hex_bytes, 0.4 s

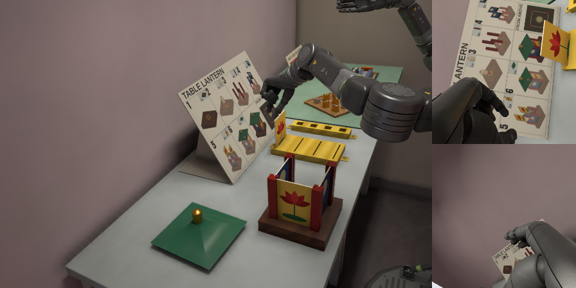R 474 233 1360, -62 -3 -78, -78 -3 62, 96, tips 15 -12 123, 21 106 124, 4 106 125, -13 107 122, -28 104 102. L 130 475 1017, -42 90 -10, 31 4 -95, 10, tips 15 -29 125, 15 -65 126, 6 -44 74, -10 -40 66, -21 -40 59. Base. Camera 725, -5 49 87, 100 9 0

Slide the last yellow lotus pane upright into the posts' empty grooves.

7FE8037F3800800800000800800800800800800800800800800800800800800800A9F42E7C46657DB555E48800800800800800800800800800800800800800800800800800800
